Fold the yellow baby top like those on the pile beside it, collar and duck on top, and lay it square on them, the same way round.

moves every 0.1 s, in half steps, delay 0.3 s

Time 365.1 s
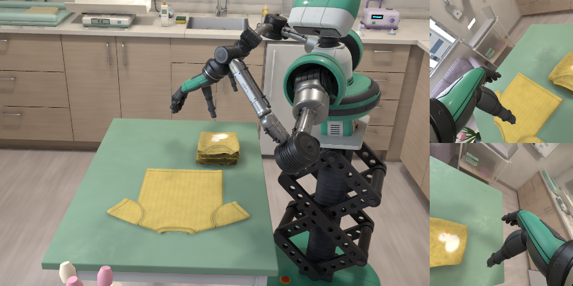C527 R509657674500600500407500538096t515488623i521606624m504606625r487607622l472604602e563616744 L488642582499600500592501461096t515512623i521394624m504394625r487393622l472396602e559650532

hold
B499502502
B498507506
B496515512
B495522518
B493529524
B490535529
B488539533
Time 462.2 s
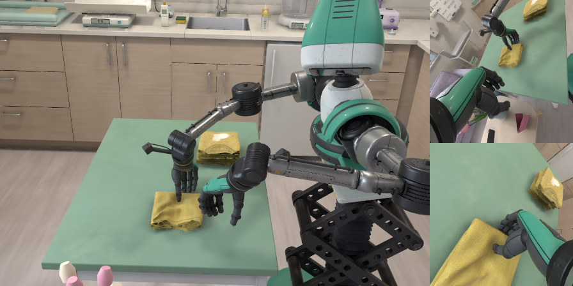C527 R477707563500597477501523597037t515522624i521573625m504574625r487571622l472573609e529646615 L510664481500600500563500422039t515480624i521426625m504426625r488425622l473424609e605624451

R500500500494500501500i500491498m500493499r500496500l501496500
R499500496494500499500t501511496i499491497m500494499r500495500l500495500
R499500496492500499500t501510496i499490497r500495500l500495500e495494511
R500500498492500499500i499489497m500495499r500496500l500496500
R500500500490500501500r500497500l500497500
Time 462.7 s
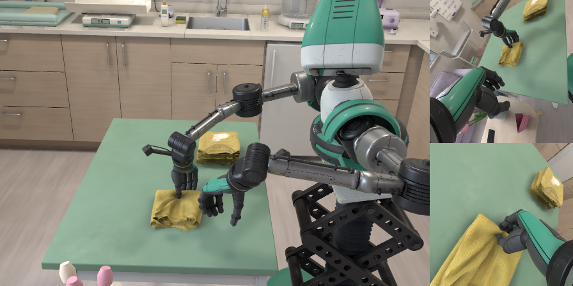C527 R477708562500597475501525597003t517545619i521562624m504563623r487565622l473567610e530646614 L510664481500600500563500422039t515480624i521426625m504426625r488425622l473424609e605624451

R502500498490500499500t502513495i500488497m501495499
R500500498488500500500t502515494i500487496m501494499r500498500l500498500
R499502496486500500500t502516493i500486496r500498500l500498500
R500502498484500500500t502517492i500485495m500493498r500497500l500498500
R500502498482500500500t502518492l500498500
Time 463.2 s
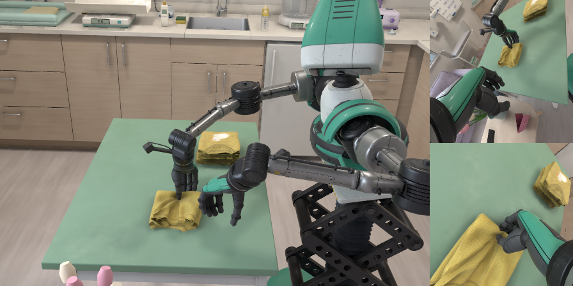C527 R477708561500595467501533595002t516544620i521561624m504561624r487560622l472562610e528646620 L510664481500600500563500422039t515480624i521426625m504426625r488425622l473424609e605624451

R500502500482500498500t502519491i499485494m500492497r500497500l500498500
R500502500482500498500
R500502498488500500500i499484494l500498500
Ri499484494
Rt502520490
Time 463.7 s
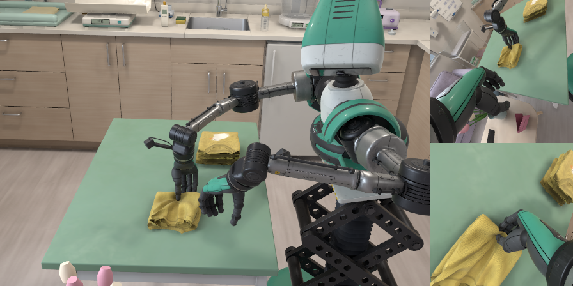C527 R477707560500588453501547588001t517544621i521560625m504560624r487557622l472558610e528648628 L510664481500600500563500422039t515480624i521426625m504426625r488425622l473424609e605624451

Rr500499500
hold
hold
Rm501492497
hold
Ri499484494
Rt502521490
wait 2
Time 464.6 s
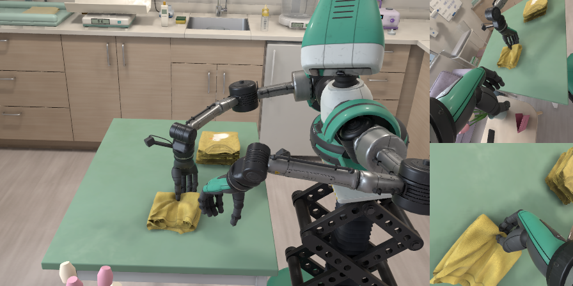C527 R477707560499586450501550586001t517544621i521560625m504559625r487555622l472557610e528649629 L510664481500600500563500422039t515480624i521426625m504426625r488425622l473424609e605624451

R501494496i499483494r500499500l500499500
R501486492
R500476488m500492497
R500472486t502522489r500499499
R500468484m500492497
R500464486i499482493e498470484
R500460488502498500500m501492497r500499500l500499500e498460486
R500458486e500464484
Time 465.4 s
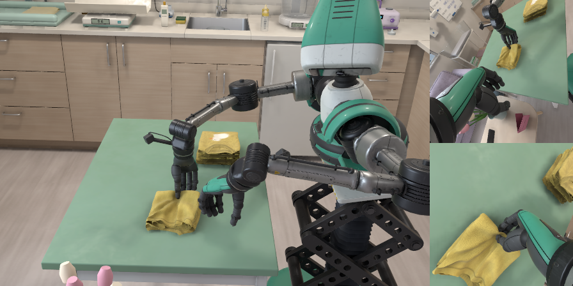C527 R477702557500587450501550587001t517543622i521560626m504558625r487554622l472556609e527646626 L510664481500600500563500422039t515480624i521426625m504426625r488425622l473424609e605624451

R500458488t502523489m501491496
R499456490500498500500
R501454492500496500500m500491496e500470488
R501452494e501462490
R501452496500496500500e501464492
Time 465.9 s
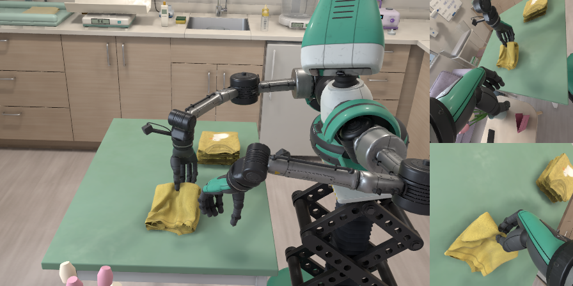C527 R477692553500587451501549587001t517543622i522560626m505558625r487553622l472555609e527638622 L510665480500600500563500422039t515480624i521426625m504426625r488425622l473424609e605624451

R502454498500496500500
R502454500500496500500
R503456504502496500500r500499500e504470499
R503458506502496500500e504466499
R501458508500496500500e503472504
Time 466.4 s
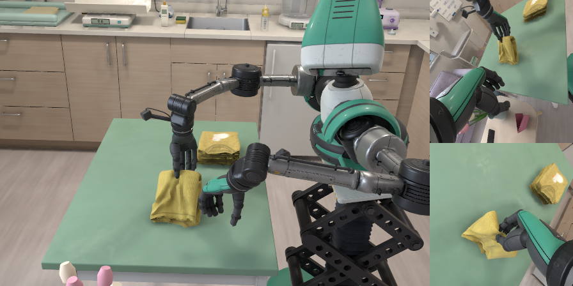C527 R477681552502587451498549587000t517544622i522560626m504558625r487553622l472555609e527631621 L510664480500600500563500422039t515480624i521426625m504426625r488425622l473424609e605624451

R503460510500494500500e501480508
R504464514500494500500e499480510
R502468514500496500500
R504472514500496500500
R504474514502494500500
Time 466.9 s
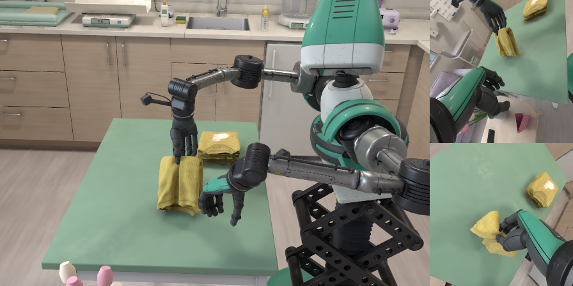C527 R478669554504588452494548588000t517544622i522560626m504558625r487553622l472555609e528622622 L510665480500600500563500422039t515480624i521426625m504426625r488425622l473424609e605624451

R504476516
R504480514500496500500
R504486512
R501492508500498500500
hold
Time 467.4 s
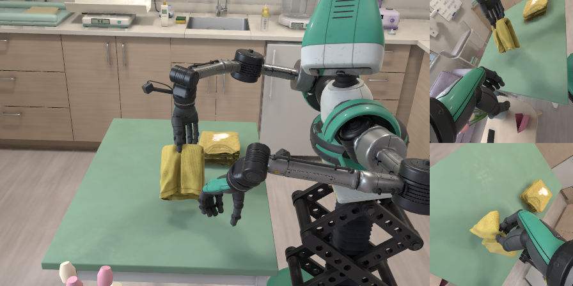C527 R479662558506588453491547588000t518544622i522560626m504558625r487553622l472555609e528620625 L510664480500600500563500422039t515480624i521426625m504426625r488425622l473424609e605624451

hold
hold
hold
hold
R500498500
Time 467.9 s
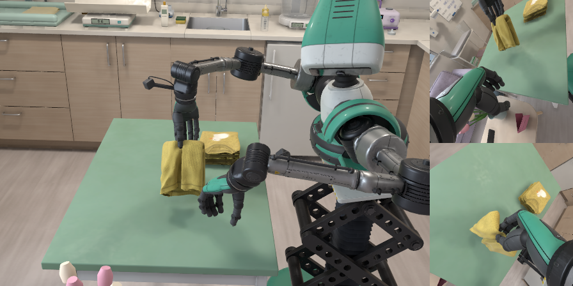C527 R479660559507588453489547587000t518544622i522560626m504558625r487553622l472555609e528619627 L510664480500600500563500422039t515480624i521426625m504426625r488425622l473424609e605624451

hold
hold
hold
hold
hold
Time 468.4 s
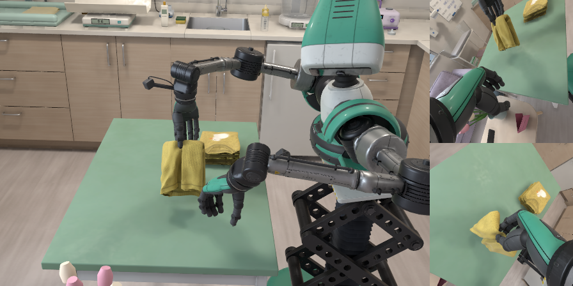C527 R479660559507588453489547587000t518544622i522560626m504558625r487553622l472555609e528619627 L510664481500600500563500422039t515480624i521426625m504426625r488425622l473424609e605624451

hold
hold
R501498504504488501500
R501494508506478503500
R503492510508472503500
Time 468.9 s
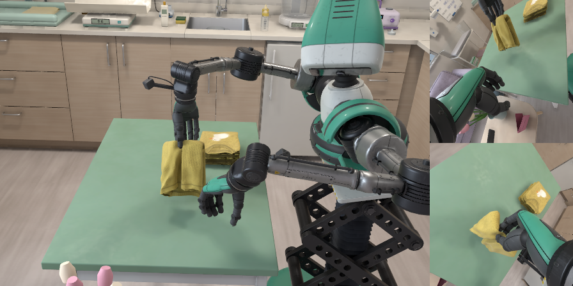C527 R479660559507588453489547587000t518544622i522560626m504558625r487553622l472555609e528619627 L510664481500600500563500422039t515480624i521426625m504426625r488425622l473424609e605624451

R504492512508470503500
R504492514508470503500
R504492514508470503500
R504490516509470505500
R506490517509468505500e503484522
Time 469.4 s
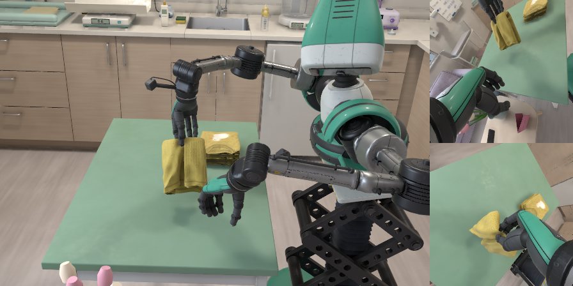C527 R480659562514591461469541586000t518544622i522560626m504558625r487552622l472555609e529617628 L510664480500600500563500422039t515480624i521426625m504426625r488425622l473424609e605624451

R507492519507468507500i498481492
R507492519507468507500
R509490519507466507500
R509490521507466507500
R509490523507466507500
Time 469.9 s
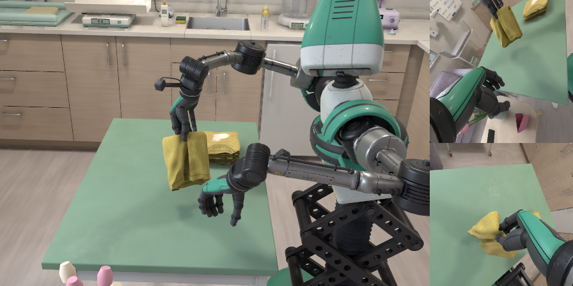C527 R481658566519594472446534577000t518544622i521560626m504557625r487552622l472555609e529615633 L510665480500600500563500422039t515480624i521426625m504426625r488425622l473424609e605624451

R511490525507466509500
R511492525507466509500
R511492525505466509500e510488543
R512492527505464509500
R514490528503464510500l500499500
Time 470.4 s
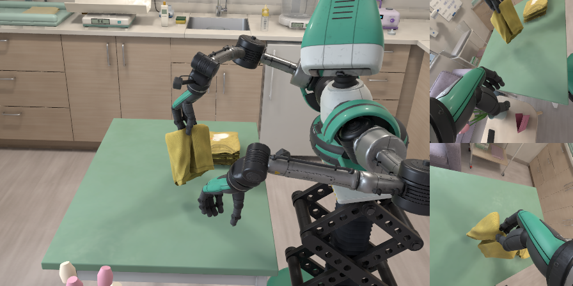C527 R484655573519597486420523556000t518545622i520561626m504557625r487552622l472555609e531613644 L510664480500600500563500422039t515480624i521426625m504426625r488425622l473424609e605624451

R514494528503464510500
R514492528504464512500
R514494530502464512500
R517494532501464510500
R517494532501464510500
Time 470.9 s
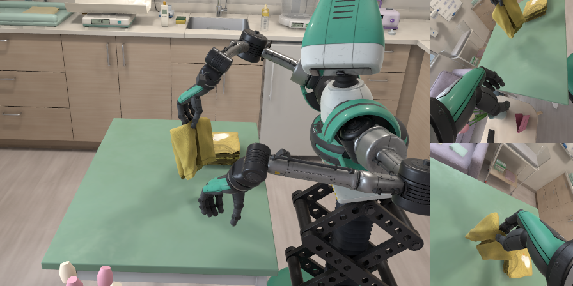C527 R487654580513599496405513527000t519545622i520561626m504557625r487552622l472554609e534612658 L510665481500600500563500422039t515480624i521426625m504426625r488425622l473424609e605624451

R517494532499464510500
R517496532498464512500e533514564
R517496532498464512500e537512562
R517496532497464510500
R517496534497464510500
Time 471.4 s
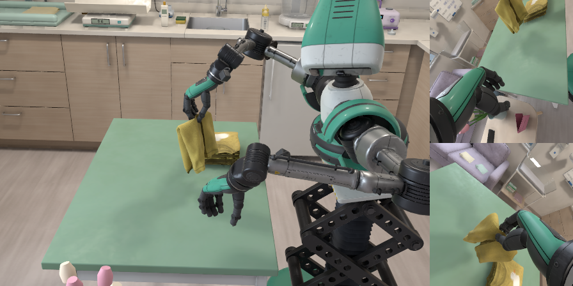C527 R491652588504600500400504497000t519545622i520561626m504556625r487552622l472554609e540614670 L510664481500600500563500422039t515480624i521426625m504426625r488425622l473424609e605624451

R517498534497464510500
R517496532495464511500
R517498532493464509500
R515498532493464509500
R514500530495464509500
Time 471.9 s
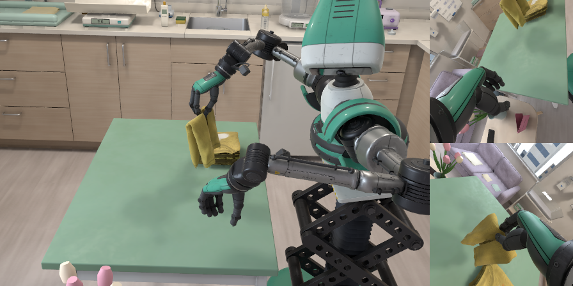C527 R495651596493600497407493464000t520546622i520561626m504556625r487552622l472554609e551620686 L510665481500600500563500422039t515480624i521426625m504426625r488425622l473424609e605624451

R516500530493464507500
R514500530493464507500
R514500528493466507500
R512500529491466507500
R512500527491466505500
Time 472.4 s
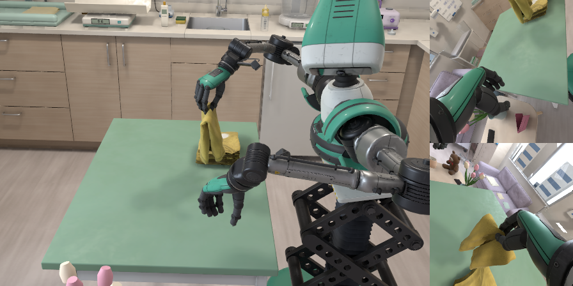C527 R500651605487598487427482434000t520546621i520561626m504555624r487552622l472554609e567628699 L510664481500600500563500422039t515480624i521426625m504426625r488425622l473424609e605624451

R512500527491466505500
R511502525493466505500
R509502523492468503500
R509502521490468503500
R509500521490468503500
